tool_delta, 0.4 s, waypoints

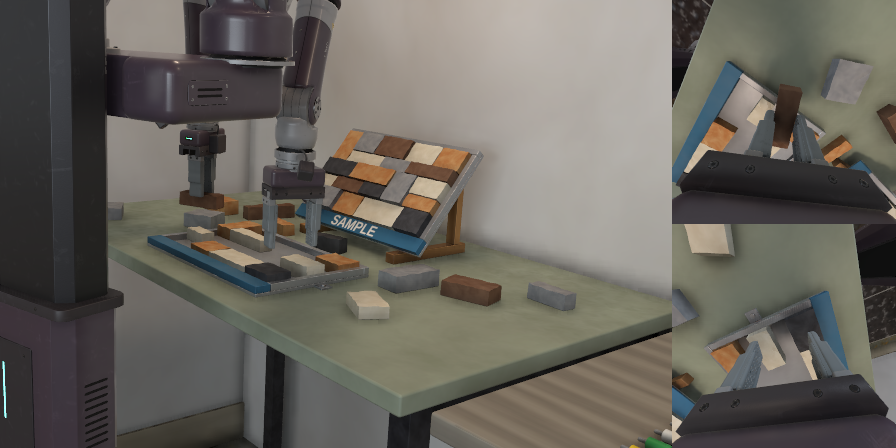R -60 332 1363, -1 100 0, -91 -1 -42, 65. L -257 309 1658, 0 100 1, 41 -1 91, 28. Base. Camera 413, 1 22 98, 100 -5 0

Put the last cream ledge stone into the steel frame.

R613456505501501518500 L417436514501499550489 B500500500
